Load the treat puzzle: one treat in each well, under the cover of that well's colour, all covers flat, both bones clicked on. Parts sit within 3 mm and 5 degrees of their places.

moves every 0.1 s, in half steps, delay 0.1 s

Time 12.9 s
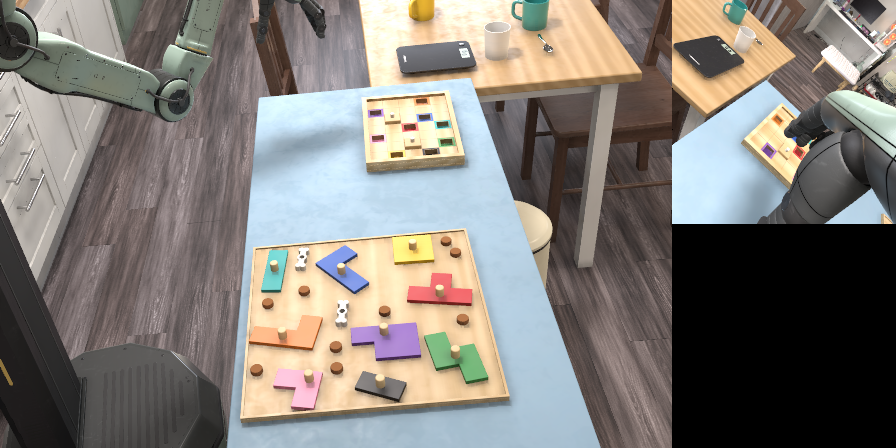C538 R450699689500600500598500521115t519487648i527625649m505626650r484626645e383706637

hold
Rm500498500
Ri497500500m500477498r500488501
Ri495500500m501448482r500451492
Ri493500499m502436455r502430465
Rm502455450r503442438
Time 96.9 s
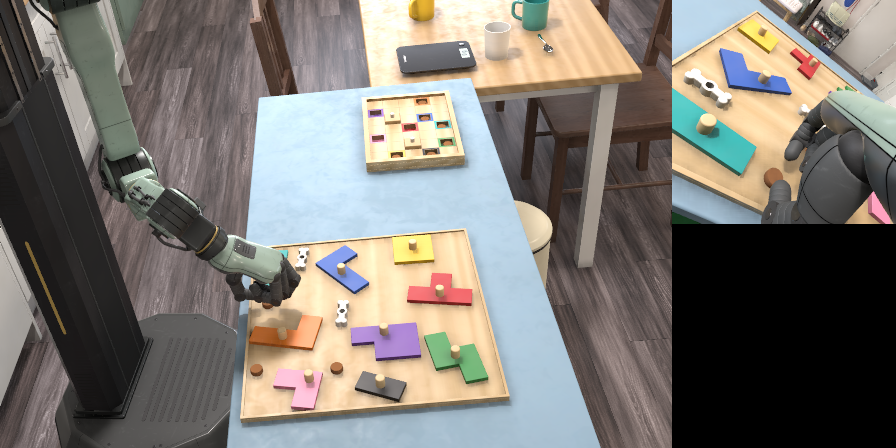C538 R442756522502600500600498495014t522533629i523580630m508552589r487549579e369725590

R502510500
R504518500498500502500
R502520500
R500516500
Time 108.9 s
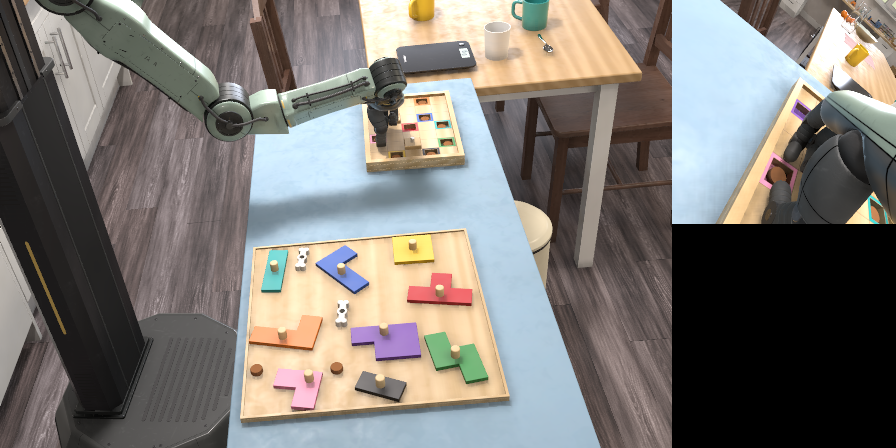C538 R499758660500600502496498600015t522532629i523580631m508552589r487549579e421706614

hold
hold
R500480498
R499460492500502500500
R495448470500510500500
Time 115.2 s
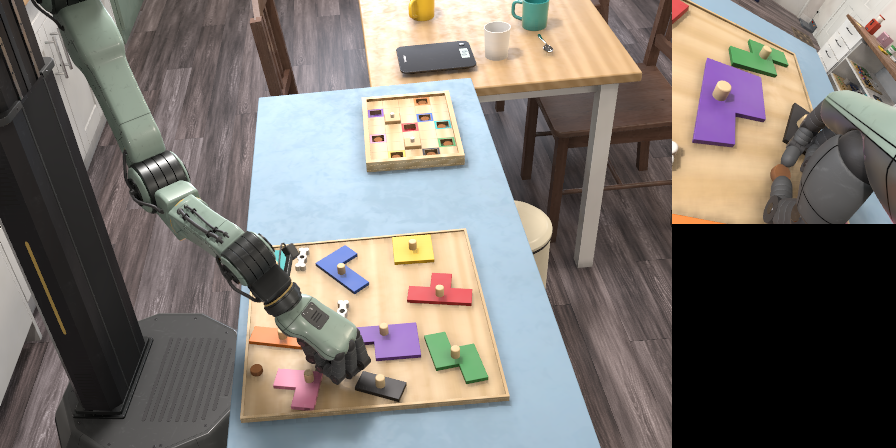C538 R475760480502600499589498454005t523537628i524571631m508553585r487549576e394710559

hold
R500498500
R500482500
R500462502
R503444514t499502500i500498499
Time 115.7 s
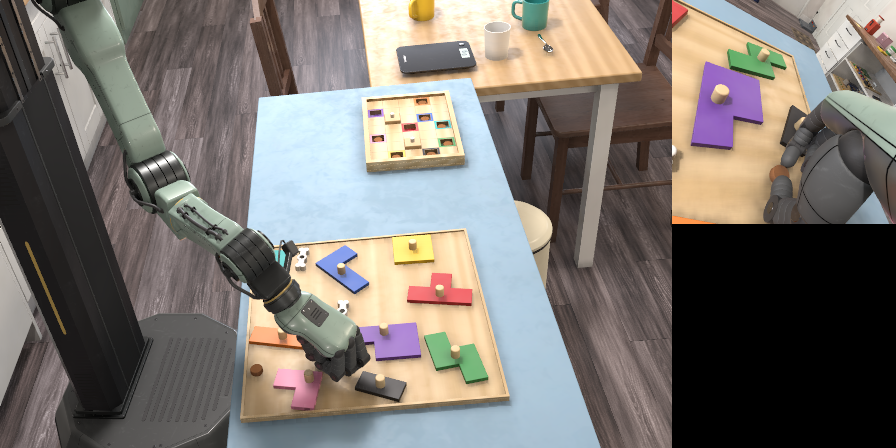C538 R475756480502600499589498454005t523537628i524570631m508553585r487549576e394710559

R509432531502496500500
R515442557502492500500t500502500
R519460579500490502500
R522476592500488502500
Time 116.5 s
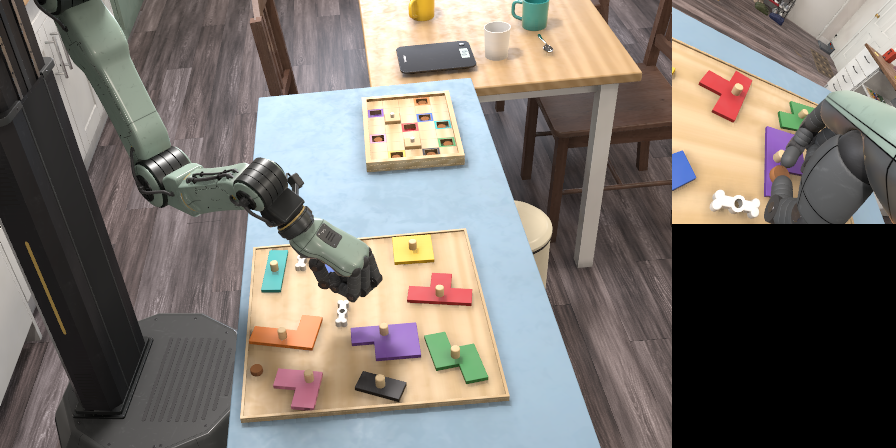C538 R483742514502600499594497467004t522538629i524570631m508553585r487549576e393717574

R525502602502486502500
R525500602502486502500
R525500602502486500500
R525500602502486500500
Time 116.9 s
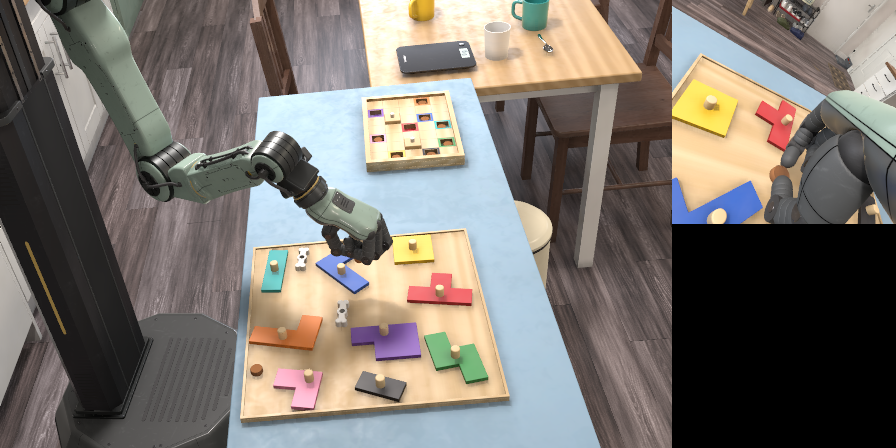C538 R488742537502600499597498477004t522538629i524570631m508553585r487549576e391720583

R525500602502486500500
R525502600502486500500
R525500600502486500500
R525500600500486500500
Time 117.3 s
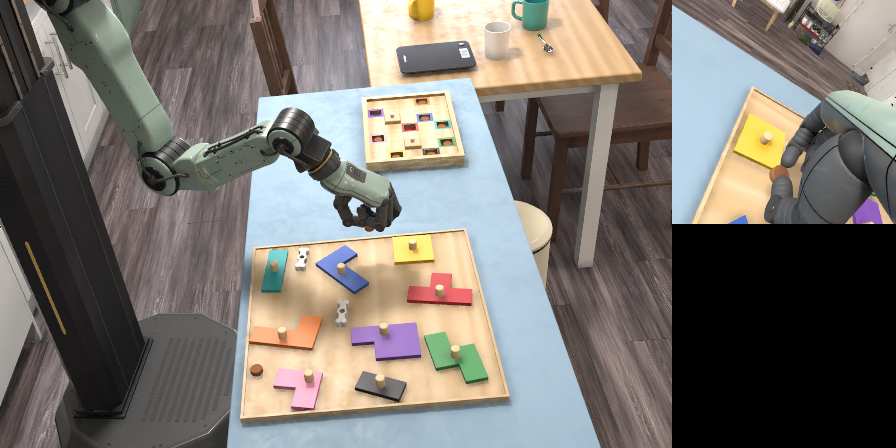C538 R494742560502600499599498488004t522538629i524570631m508553585r487549576e391721590

R523500600500486500500
R523500600502486500500
R525500602502486500500
R525500600502486498500
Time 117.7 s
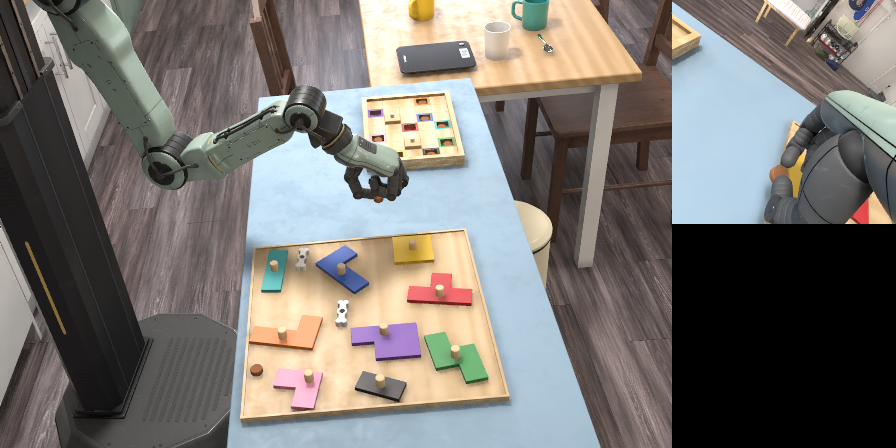C538 R499742585502600499600498500004t522538629i524570631m508553585r487549576e392721596

R525500600502486498500
R525500600502486500500
R525500600502486500500
R525500602502486500500
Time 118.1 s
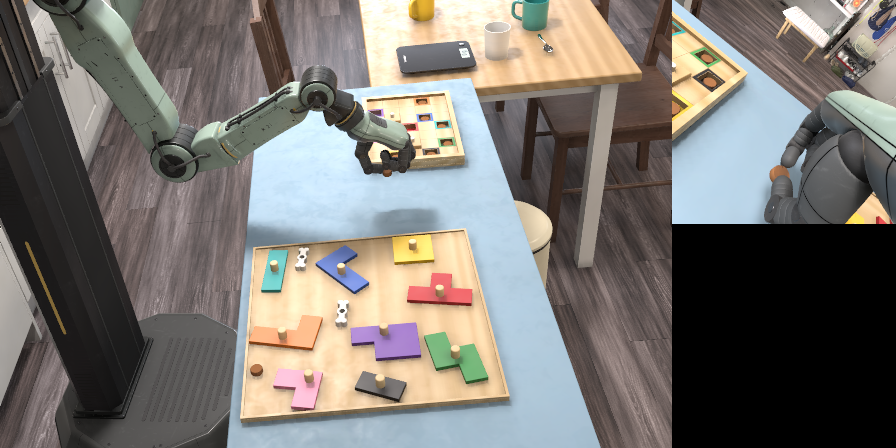C538 R504742605502600500600498509004t522538629i524570630m508553585r487549576e395720602

R525498602502486500500
R525498600502486500500
R525500600502486498500
R523500600500486498500
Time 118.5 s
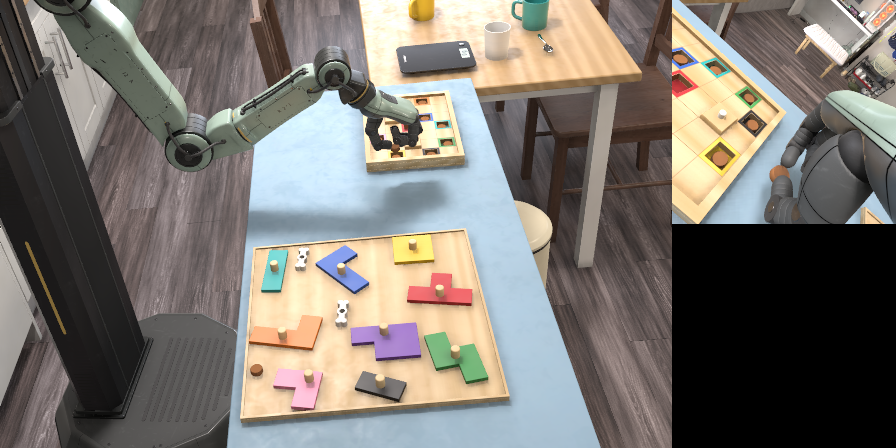C538 R509742628502600500598498520004t522538629i524570630m508553585r487549576e401718608

R525498600500488500500
R525502598502488500500
R523504598502486500500
R522510592502486498500
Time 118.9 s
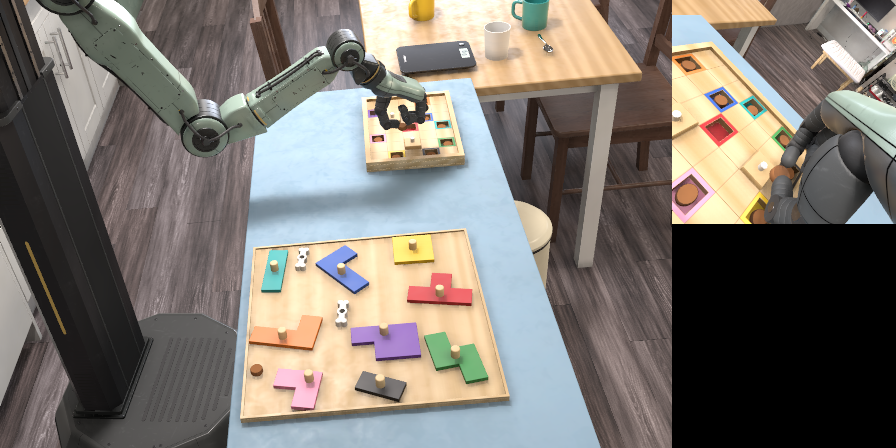C538 R514743651501600500595499530004t522538629i524570630m508553585r487549576e408714616

R521518584502488498500
R516532573502492500500
R513544557502494498500
R509544531502496498500
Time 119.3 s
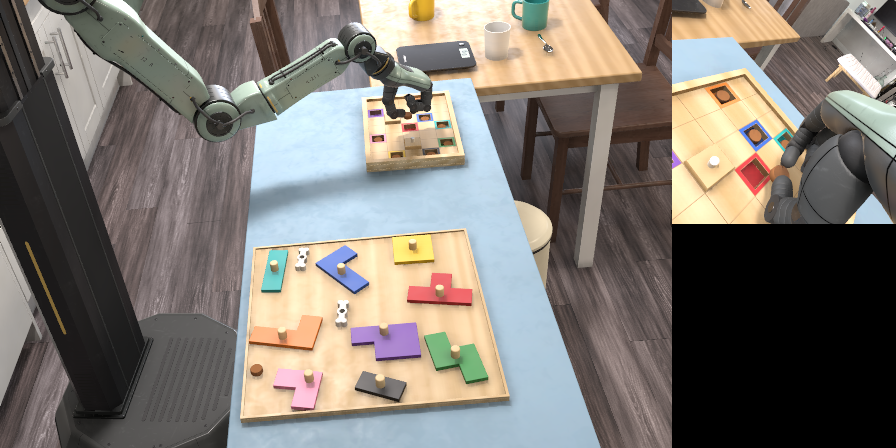C538 R518749668501600500593499537004t522538629i524570630m508553585r487549576e412710622

R503536512
R500520500
hold
hold
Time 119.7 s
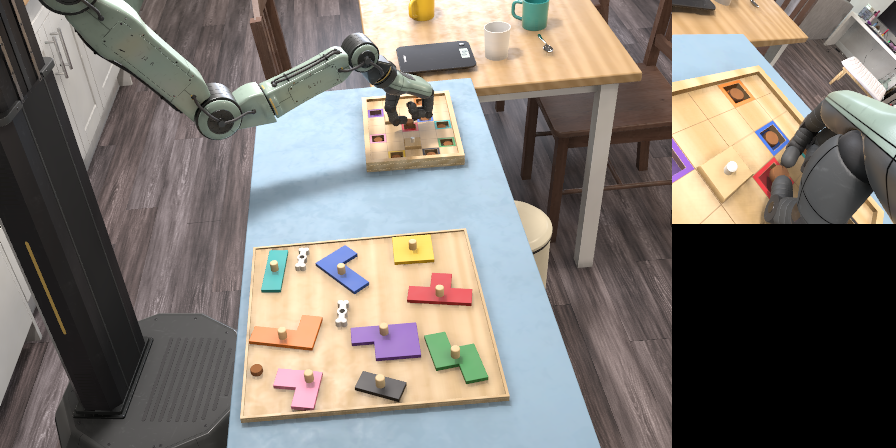C538 R519754669502600501593498537004t522538629i524570630m508553585r487549576e412710623

hold
R502508500500498500500
R502514498
R502514498
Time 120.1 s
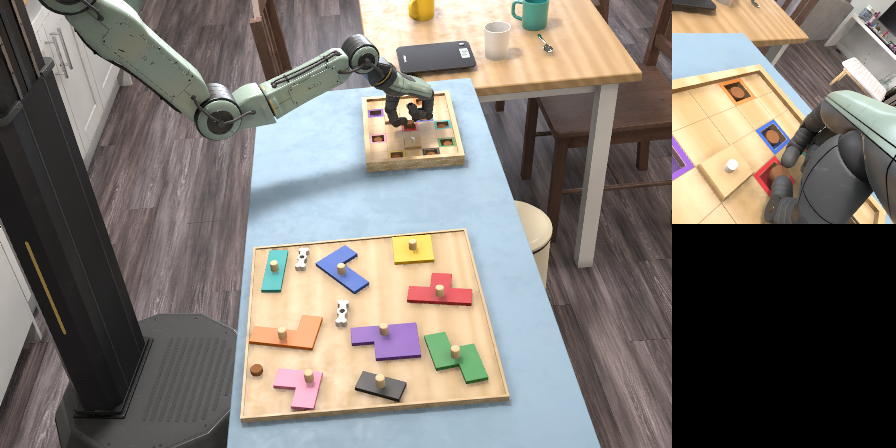C538 R519756669502600501592498538004t522538629i524570630m508553585r487549576e412710622

R500512500
R500508500
hold
hold
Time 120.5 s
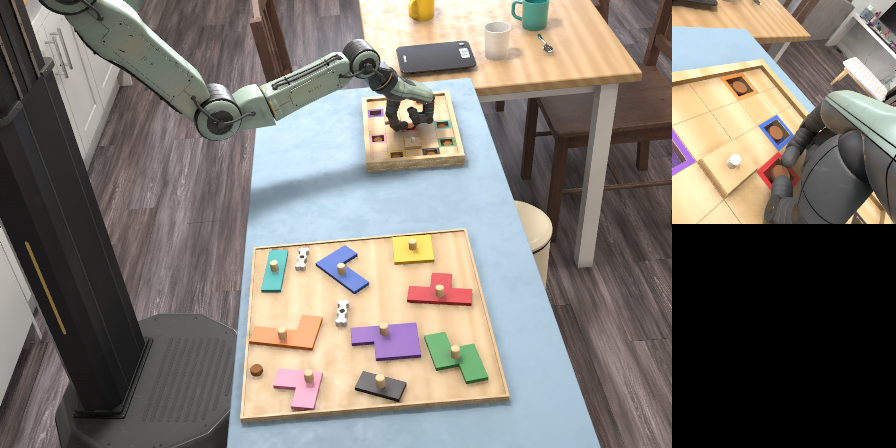C538 R519758669502600501592498538004t522538629i524570630m508553585r487549576e412711622

hold
Ri500499500
Rt501500500i500499500
Rt500499500i500501500
hold
Rt500498500i500502500
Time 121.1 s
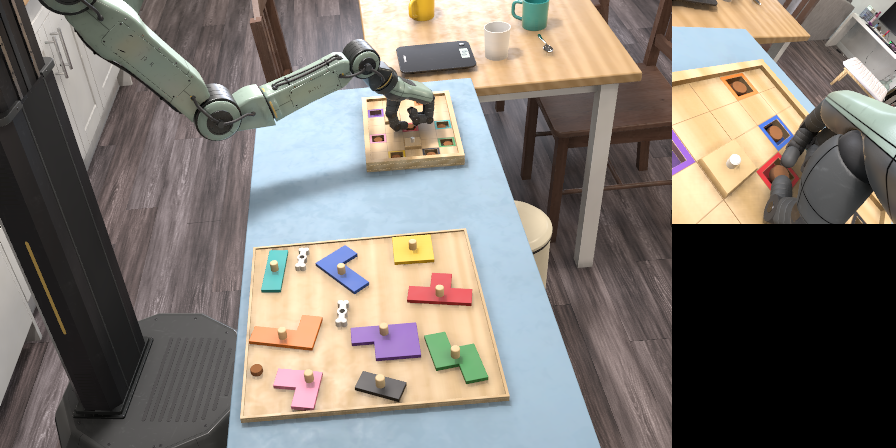C538 R519758669502600501592498538005t523538629i524570631m508553585r487549576e412711622

Rt500495500i499507500m500500502r500500502
Rt500494501i499509500m500500503r500500503
Rt500497500m500500504
Rr500500502
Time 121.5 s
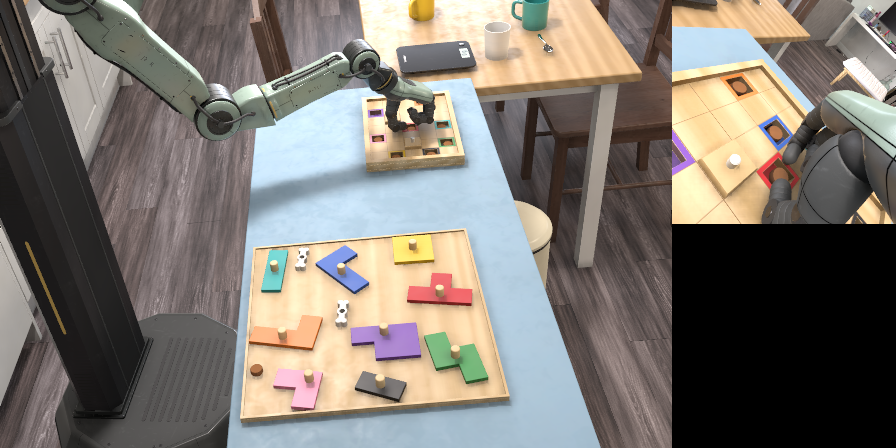C538 R519758669502600501592498538014t523532629i523578631m508552587r487549578e412711622

hold
Rt500501500
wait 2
R498480500
R497460494
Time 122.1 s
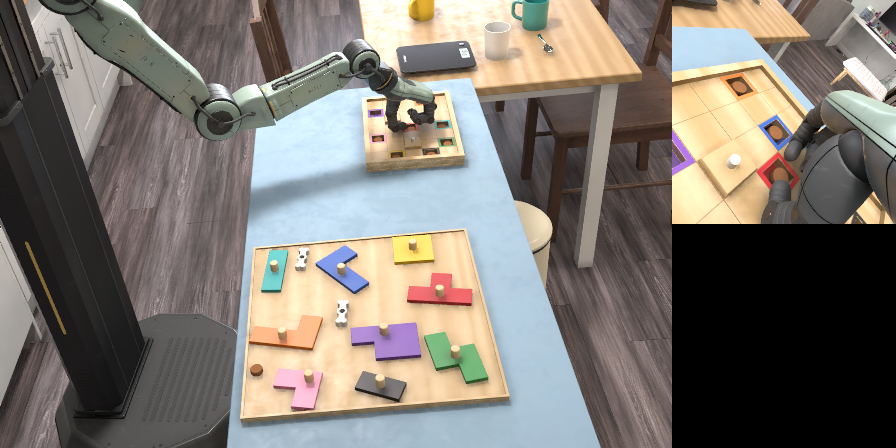C538 R519756669502600501592498538014t522533629i523580631m508552589r487549579e412711622

R488448475500504500500
R478444452500510500500
R470456428498516500500
R462474413498520502500
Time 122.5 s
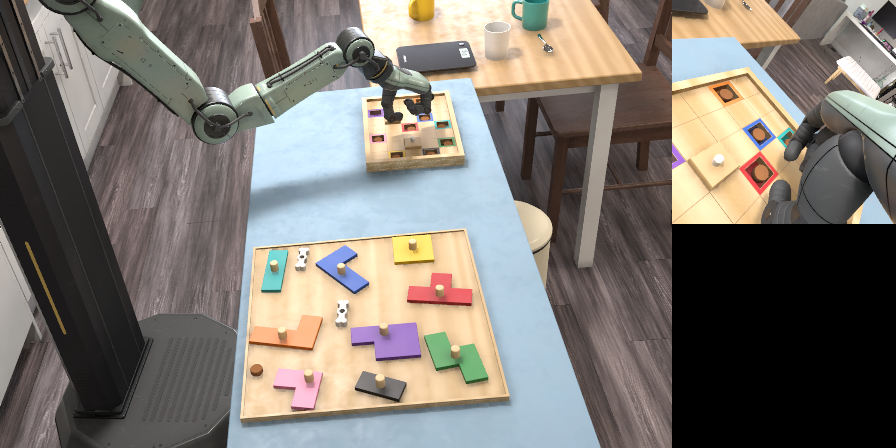C538 R516746661503600501594497533014t522533629i523580631m508552589r487549579e408714619

R460488405500520502500
R459496401500520502500
R457502399498522502500
R457502399498522502500
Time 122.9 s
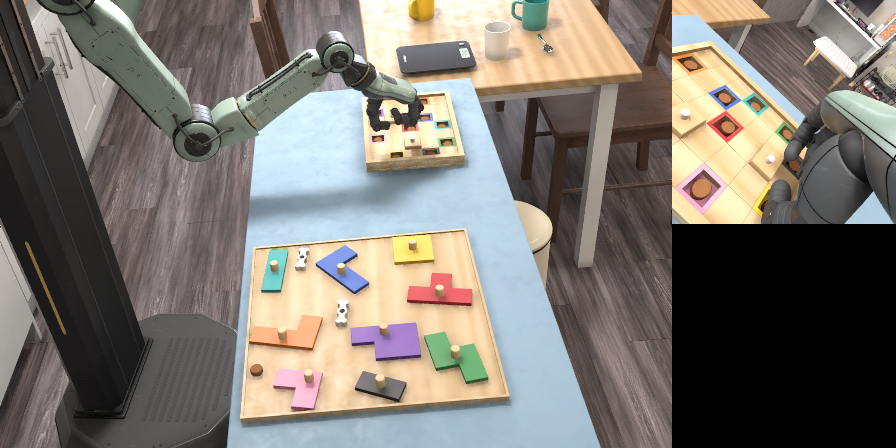C538 R507743640503600501598497518014t522533629i523580631m508552589r487549579e397719611

R457502401498522502500
R457502401498522500500
R457502399498522500500
R457502399500522502500
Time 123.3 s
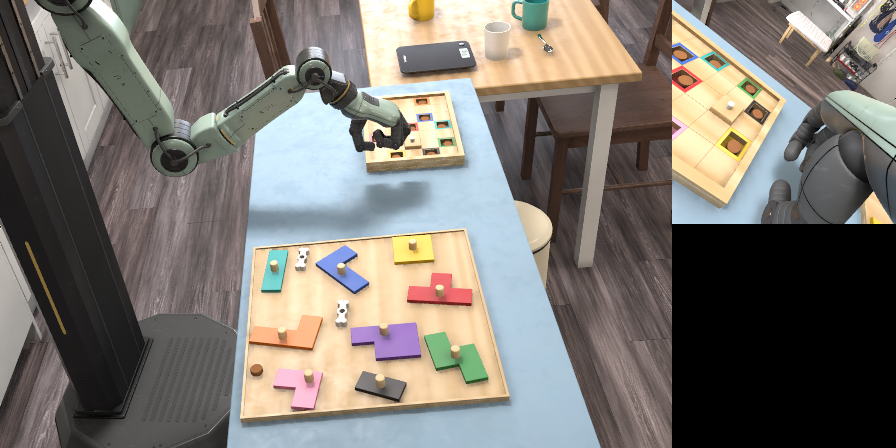C538 R497743618503600500600497501014t522533629i523580631m508552589r487549579e387723605

R457500399500522502500
R457500399498522502500
R455502400498520502500
R457502399498520500500
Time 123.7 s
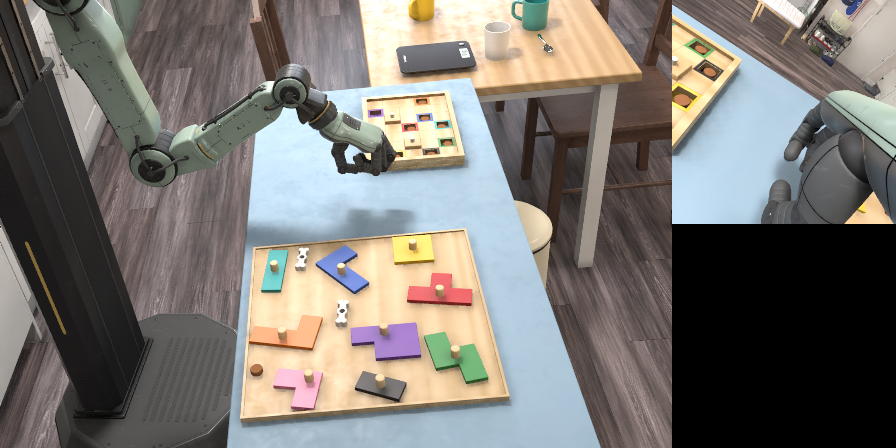C538 R488743596502600501599498485014t522533629i523580631m508552589r487549579e378725601

R457502401498522500500
R457502401498522502500
R457500399498522502500
R457502399498522502500
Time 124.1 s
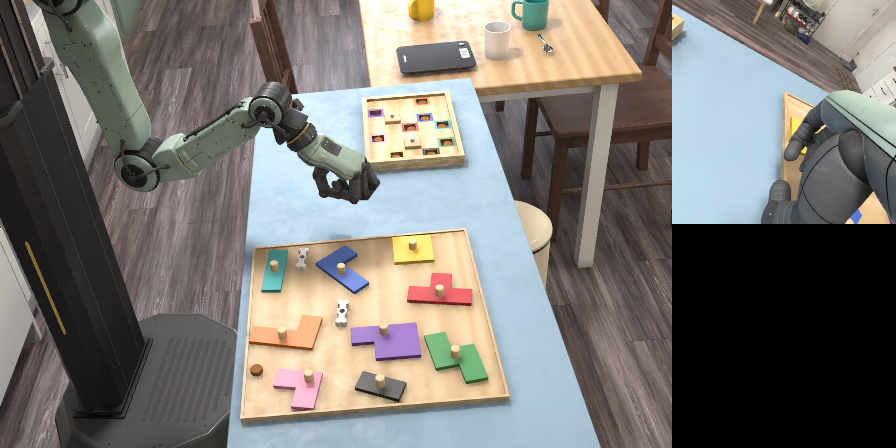C538 R479743574502600500595498469014t522533629i523580631m508552589r487549579e373725599

R457502399498522500500
R457500399498522500500
R457500399498522502500
R457500399498522502500
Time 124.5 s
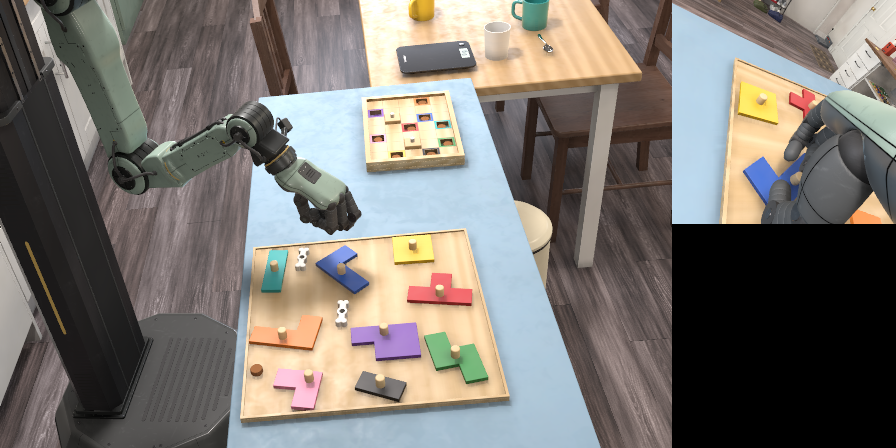C538 R469743552502600500589498454014t522533629i523580631m508552589r487549579e372725597

R457500399498522500500
R457502399498522500500
R457502399498522502500
R457500399498522502500
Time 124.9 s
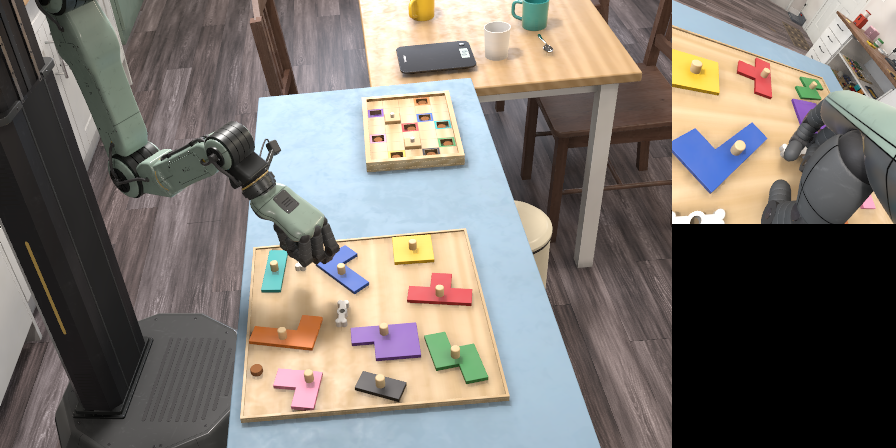C538 R460743529502600500580498440014t522533629i523580631m508552589r487549579e373725592

R457500401498522500500
R457500399498524500500
R457502399498522502500
R457504401498522502500
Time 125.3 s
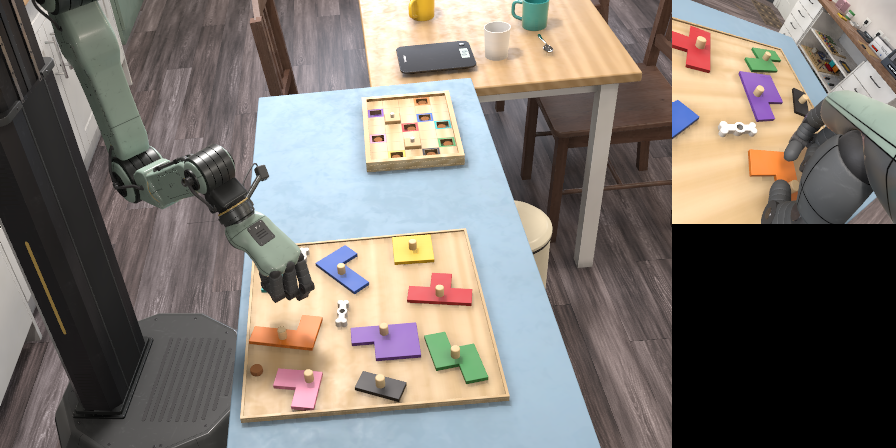C538 R451743507502600500569498427014t522533629i523580631m508552589r487549579e376723585

R460510407498520500500
R462520415498518500500
R470534428498516500500
R475546444498514500500
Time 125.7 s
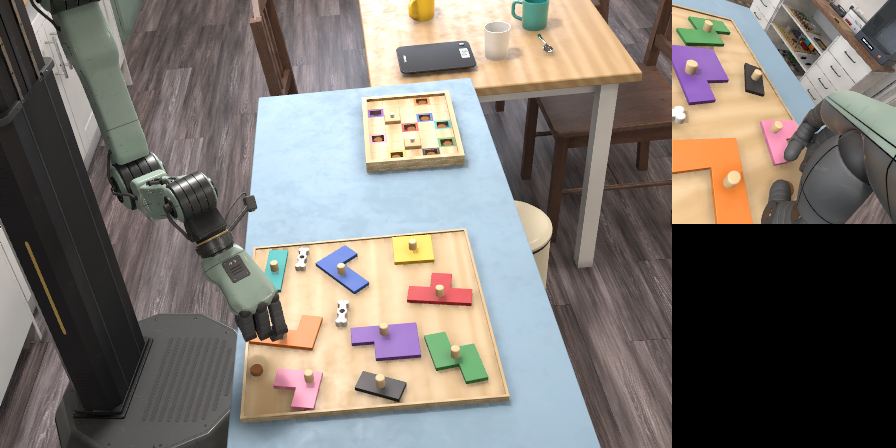C538 R442747488502600500558499418014t522533629i523580631m508552589r487549579e377721577

R485546465
R495538484496504500500
R498522496
hold
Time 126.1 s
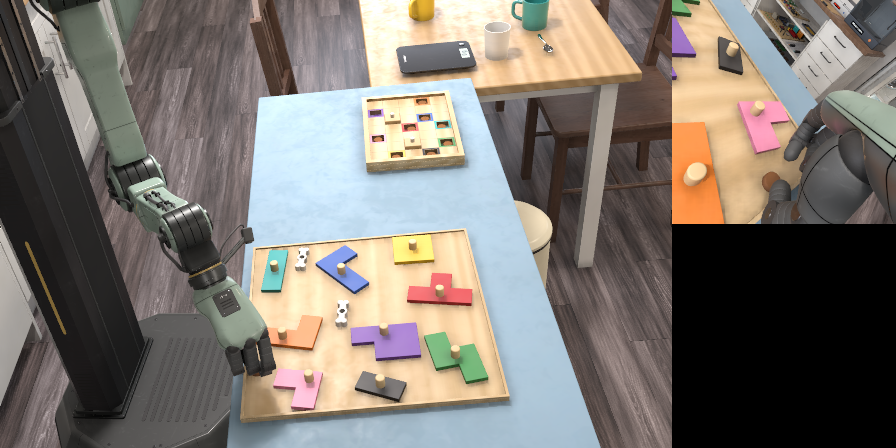C538 R440756481501600499553498415014t522533629i523580631m508552589r487549579e377721577

hold
hold
R500510500500500502500
R500518500
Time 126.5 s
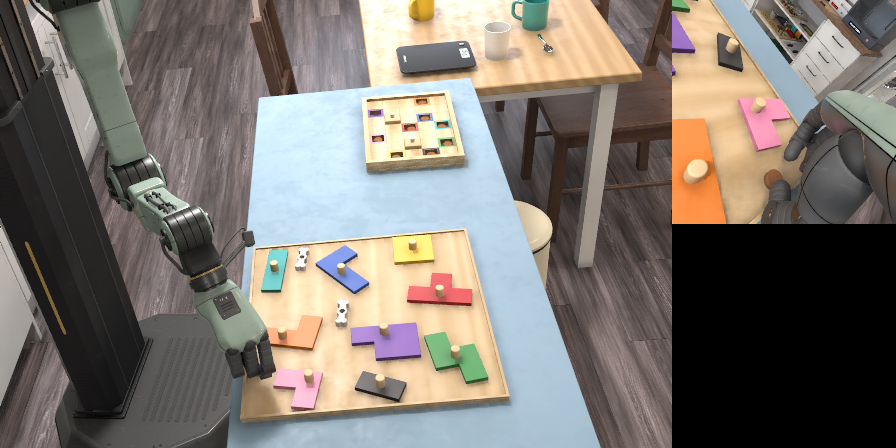C538 R439756481501600498553498415014t522533629i523580631m508552589r487549579e377722577

R500520500
R500516498
R500510500
R500502500
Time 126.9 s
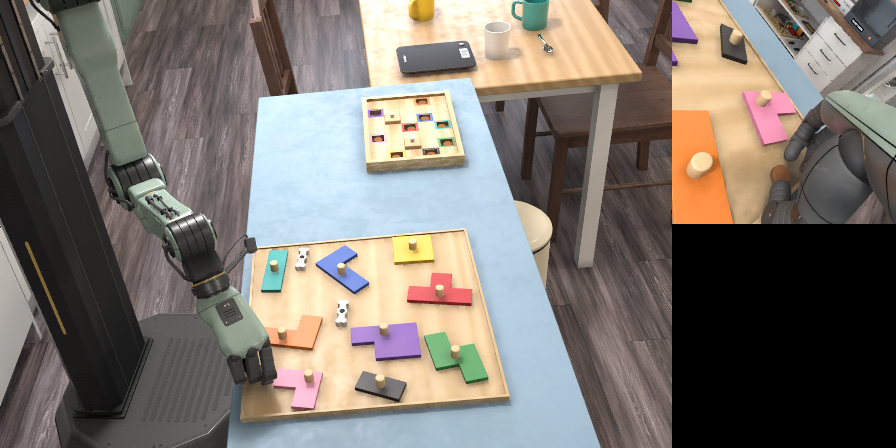C538 R439760481501600498553498415014t522533629i523580631m508552589r487549579e376722577

hold
hold
Rt500503500i500496500
Rt500505500i501495500
Ri501495500
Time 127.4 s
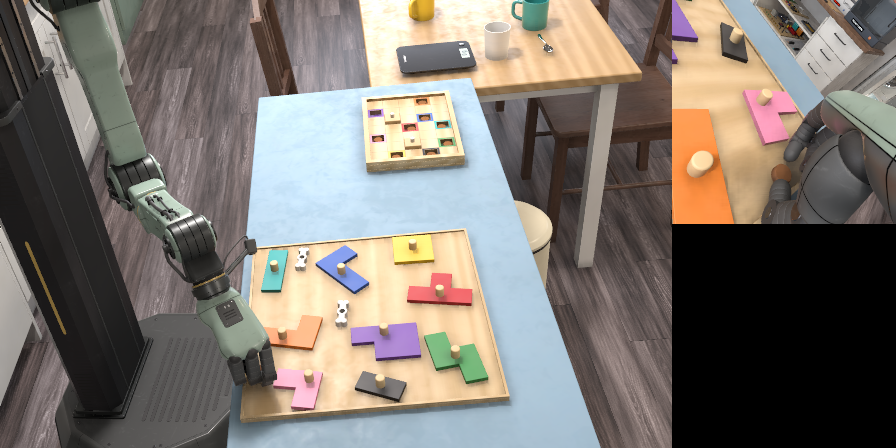C538 R439760481501600498553498415010t523536629i524576631m508552589r487549579e376722577

Ri501495500
Ri500495500
Rt500501500i499500500
Rt500499499i500499499m499500499r500500499
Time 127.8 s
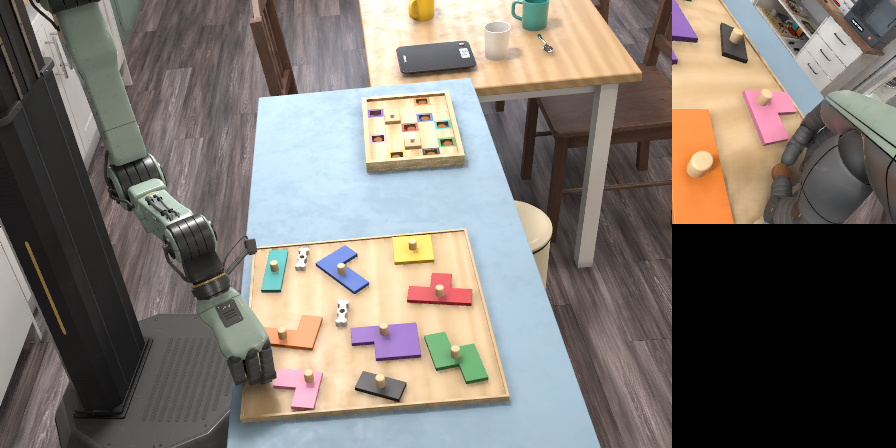C538 R440760481501600498553498415006t522538629i524572631m508552589r487549579e376722577

Rm500500498r500500498
Rt500500499i500497499m500500497r500500497
Rm500500497
Ri500498500
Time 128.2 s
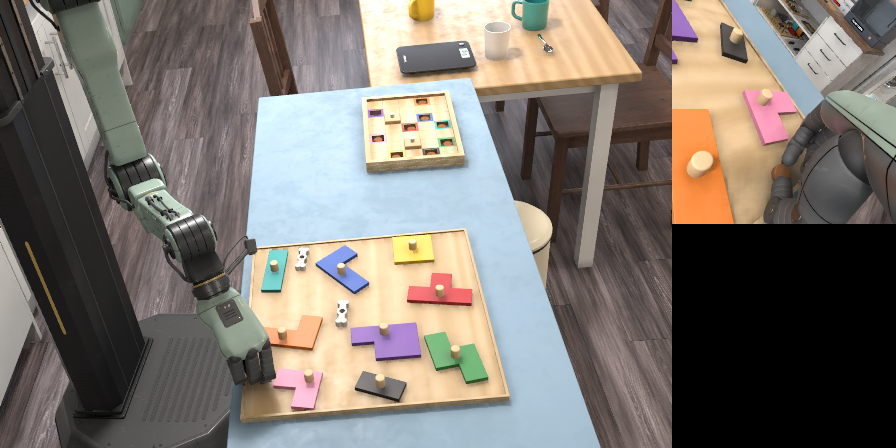C538 R439760481501600498553498415006t522537628i524571630m508553586r487549576e376722577

Rt500501500r500500499
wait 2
R500490500
R500474500
R503454508500498500500t500502500i500498500
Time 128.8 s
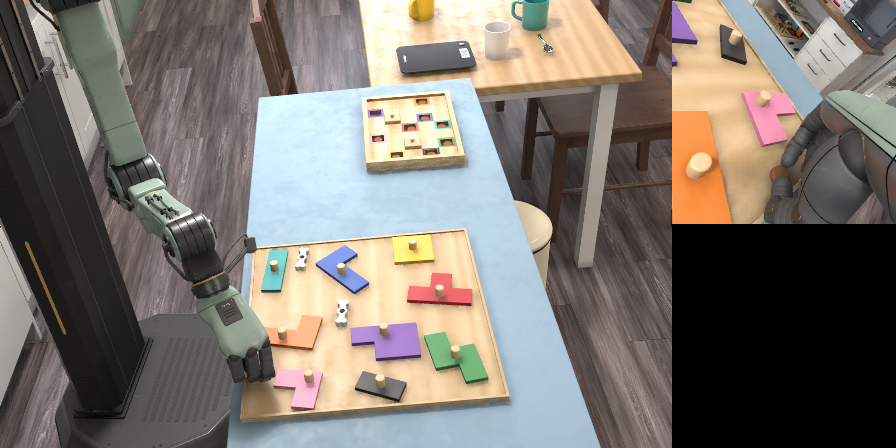C538 R439757481501600498553498415005t522538628i524570630m508552585r487549576e377722577

R506436522502492500500
R511436539502486500500t500503500i500498500m500500504r500500504
R511464533500488500500t500505500i501495500
R505492516t500505500
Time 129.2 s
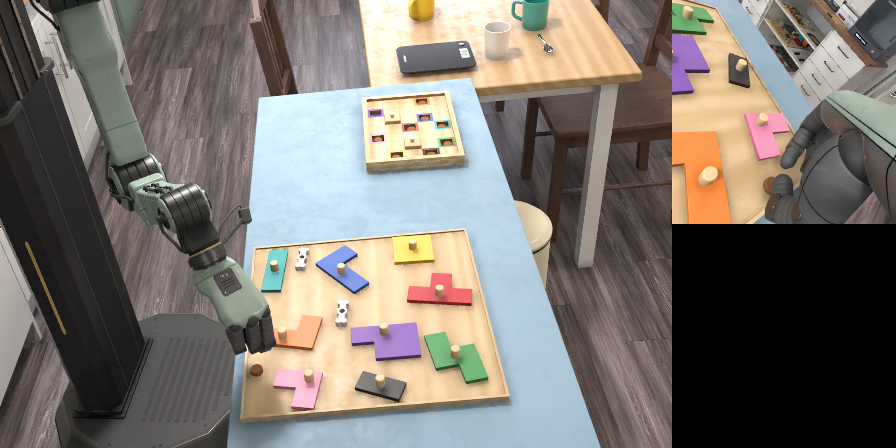C538 R441746487501600498559497420000t522541629i525567631m508552588r487549579e377722578

Rt500504500i501495500
Rt500504500i500497500m500500501
R500500498500498500500t500501500i499503500
R500500498500492500500i500503500
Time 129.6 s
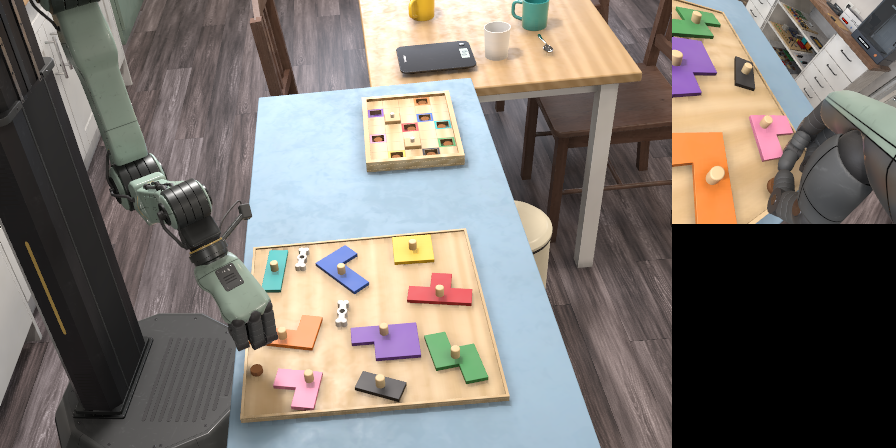C538 R441746487501600498560498420000t522545629i525564631m508552590r487549579e377722578

R500500496500484500500i500503500
R499502492500476500500i500502500
R499504488500468500500
R499504488502464500500
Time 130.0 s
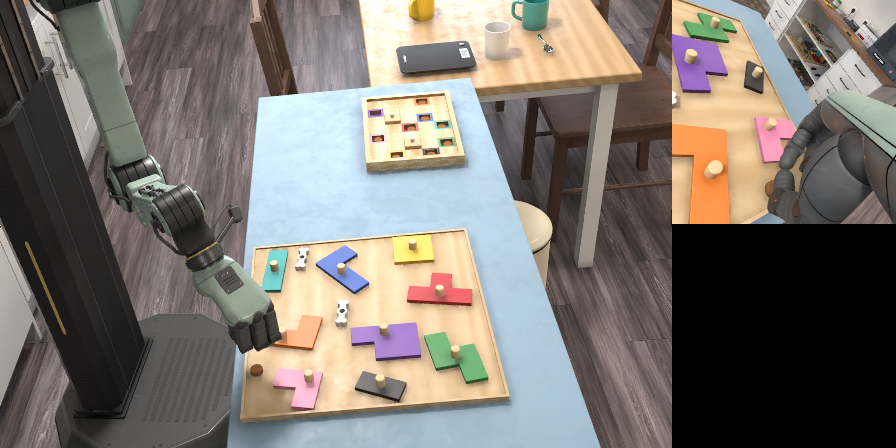C538 R441747486501600498574498432000t522545629i525567631m508552590r487549579e377721574

R499504488502464500500
R499504488500464500500
R497504486500464500500
R497504486502464500500
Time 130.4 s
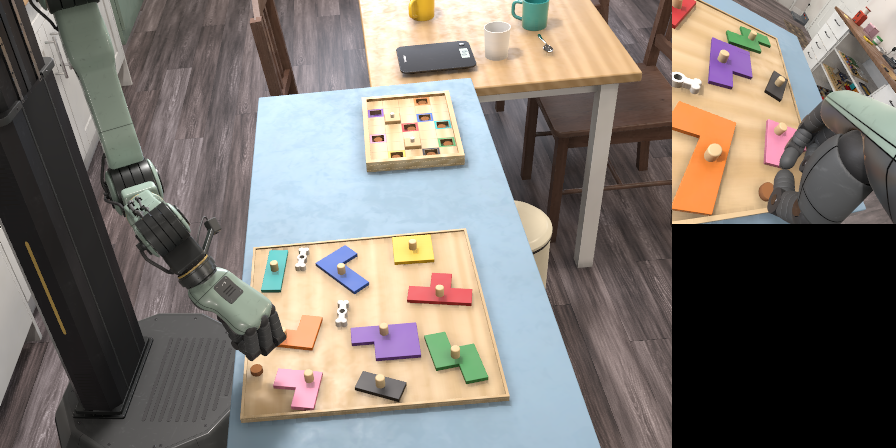C538 R441747483501600499590499456000t522545629i525567631m508552590r487549579e378718567

R499502486502464500500
R499502488500464500500
R499504488500464502500
R499504488500464502500
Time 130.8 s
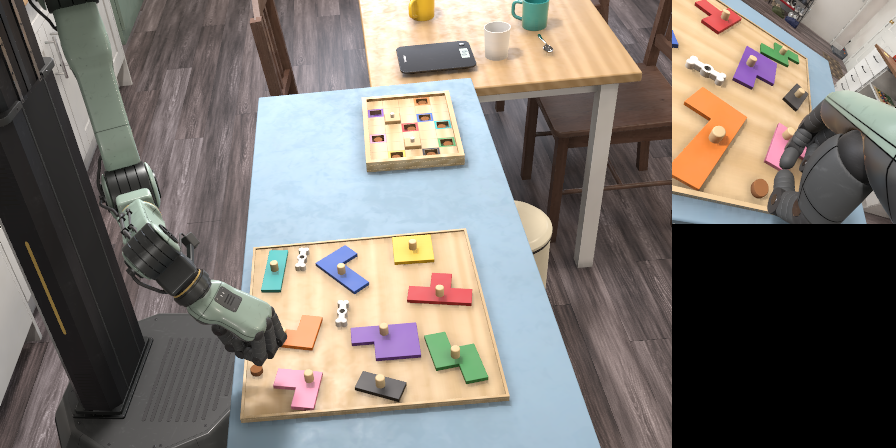C538 R441748480500600500599499483000t522545629i525567631m508552590r487549579e379714558

R499506488500466500500
R499510490502470500500
R499512490502474500500
R499514494500480500500
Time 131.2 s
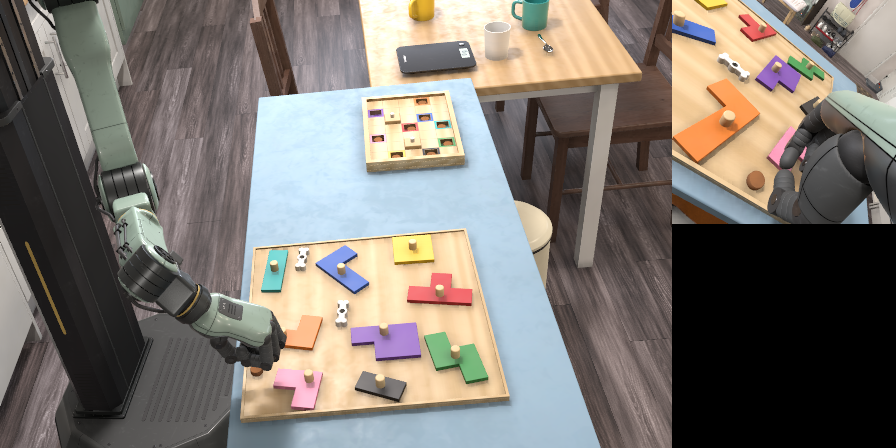C538 R441751478500600500600500507000t522545629i525567631m508552590r487549579e381709549

R500514496500488500500
R500510500500494500500
R500502500
hold
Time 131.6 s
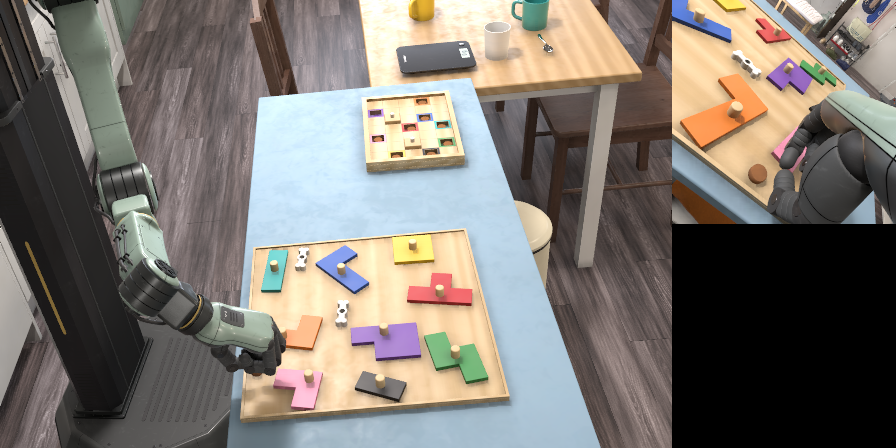C538 R441753477500600500599500514000t522545629i525567631m508552590r487549579e382707548

hold
R500512500
R500526500
R500526504
R499518508
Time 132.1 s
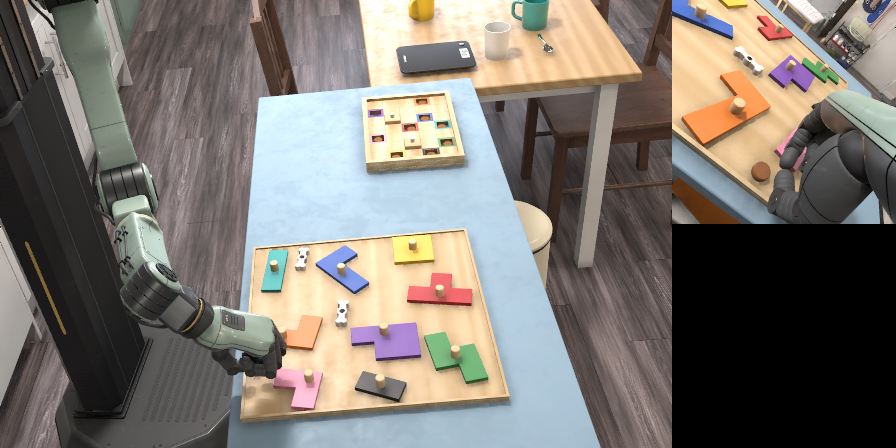C538 R441756477500600500599500514000t522545629i525567631m508552590r487549579e381708548

R499510512
R499502516
R497500516
R497498514
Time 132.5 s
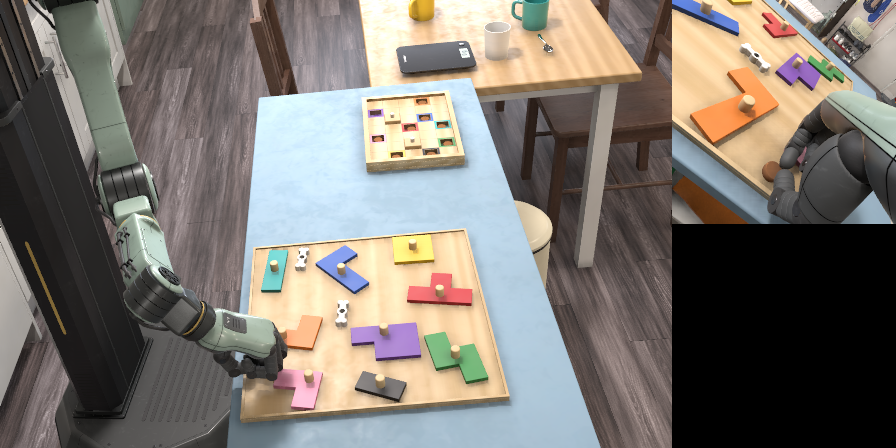C538 R440758480500600500599500514000t522545629i525567631m508552590r487549579e381710551

R499486510
R501472506500500502500
R500466504
R500468502
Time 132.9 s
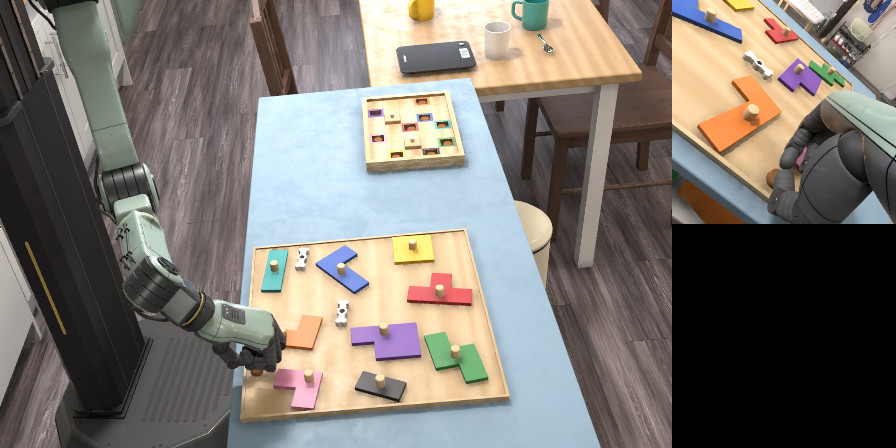C538 R440753482500600500599500513000t522545629i525567631m508552590r487549579e381710552

R500482500
hold
R500500500
hold
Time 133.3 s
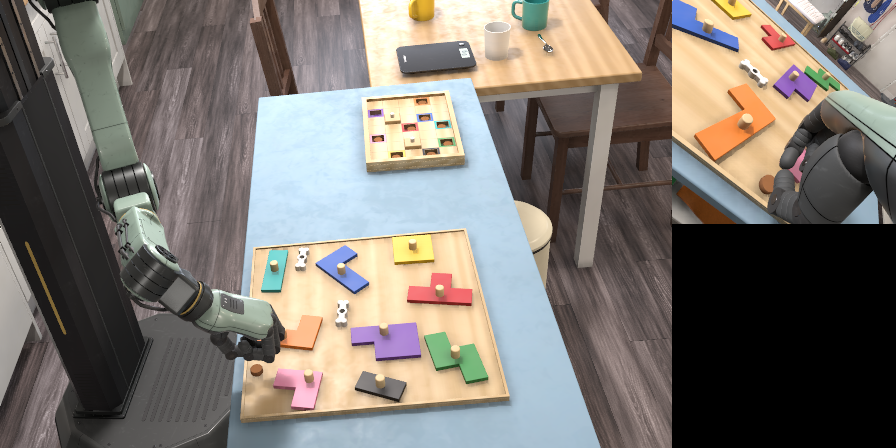C538 R440751482500600500599500513000t522545629i525567631m508552590r487549579e381710552

Rt500498500i499502500
R500500498500504498500t500495500i499506500
R500502496500508498500t500492500i499509500
R500512496500510498500t500490501i499510500
R502520496500512496500t500493500
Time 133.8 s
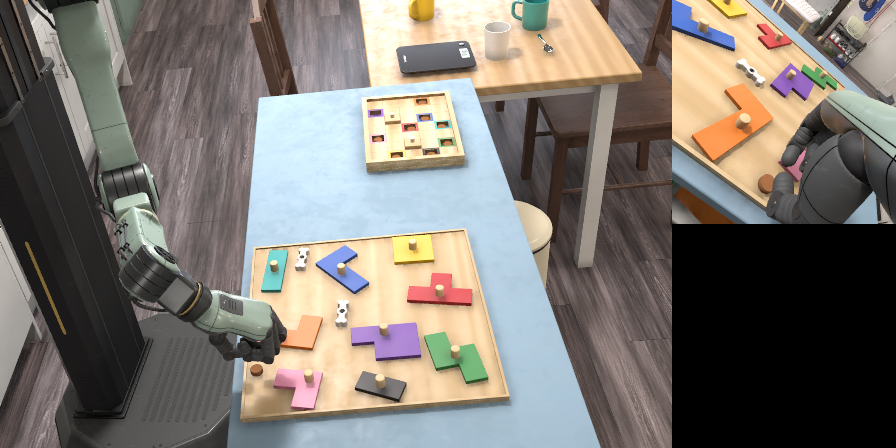C538 R440751481501600500600499509006t522539629i524575631m508552590r487549579e380711553

R502522498500510498500t500496500
R502520498
R500512500
hold
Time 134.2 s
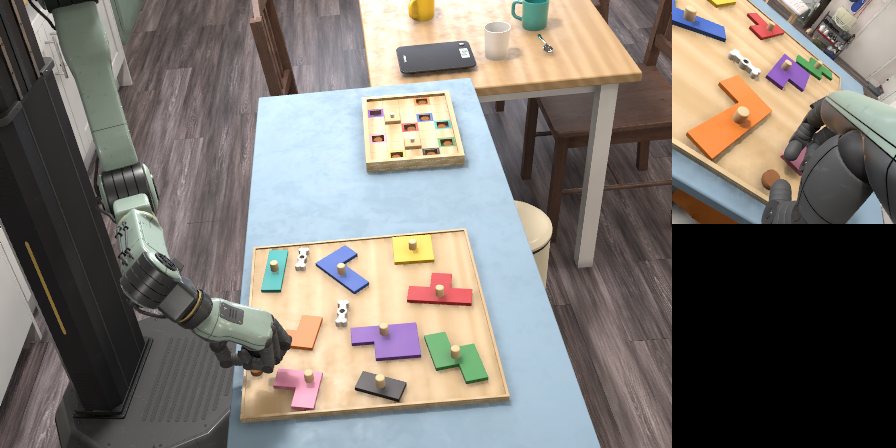C538 R440756481502600500600498504014t522533629i523580631m508552590r487549579e380712554

hold
R500510502
R502518502
R502520500
